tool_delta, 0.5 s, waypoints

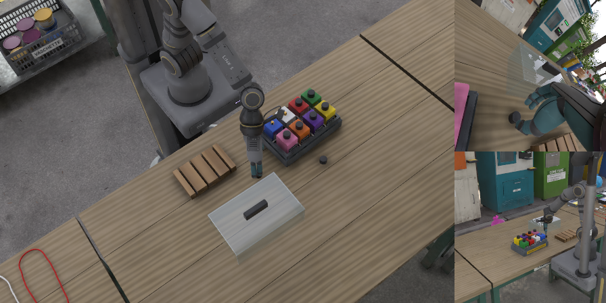R -38 1234 689, 0 100 0, -8 0 -100, 31, tips 13 18 104, 20 61 105, 6 62 106. Base. Camera 1285, -9 85 51, 99 10 0

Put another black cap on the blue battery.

R500499535500500500499t500500500i500500500m500500500 B500500500
